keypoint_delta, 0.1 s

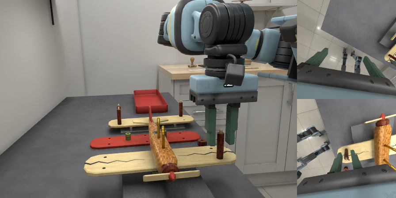R 133 178 423, 0 100 0, -99 0 -12, 27. L 219 86 177, 0 100 0, -37 0 93, 110. Base. Camera 288, -1 22 97, 100 3 0

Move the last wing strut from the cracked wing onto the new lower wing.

R500502501501501499501501499 L500500500
